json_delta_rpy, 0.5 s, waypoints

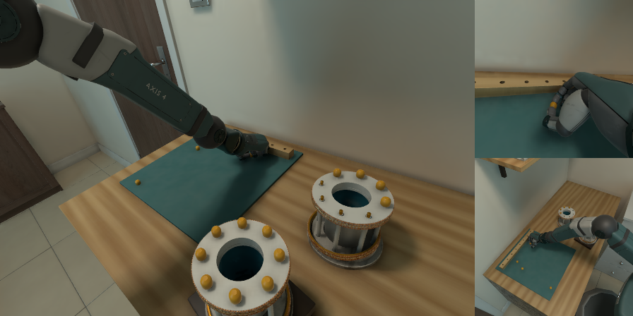R 770 125 5, 21 42 -88, 92 -40 3, 4, tips 18 32 106, 18 58 108, 7 43 73. Base. Camera 403 -362 425, 44 70 -57, 79 -61 -13

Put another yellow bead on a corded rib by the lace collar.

{"arm": {"position": {"x": -2.3, "y": -11.0, "z": 23.4}, "rotation": {"roll": -0.3, "pitch": 0.0, "yaw": -0.1}, "grip": 0.00, "thumb": {"thumb_x": 0.0, "thumb_y": 2.0, "thumb_z": 0.0}, "index": {"index_x": 0.0, "index_y": -3.0, "index_z": -1.0}, "middle": {"middle_x": 0.0, "middle_y": 0.0, "middle_z": -4.3}}, "base": {"forward": 0.1, "left": 0.0, "turn_left": 0.0}}
